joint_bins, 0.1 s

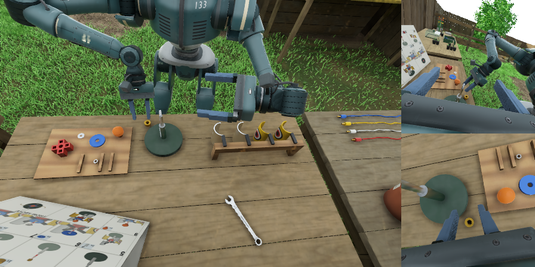R joints 104 41 -115 131 -121 66 85, 415 -110 892, 46 11 -88, 25 -97 0, 40. L joints 51 28 -15 89 -63 87 -42, 486 112 1117, -9 -99 -15, -99 7 9, 110. Torso joints 343. Base. Camera 833 96 1462, -55 3 -84, -9 99 10

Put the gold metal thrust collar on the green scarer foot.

123 129 124 131 118 127 130 93 129 128 128 128 128 128 128 255 127 128 128 128
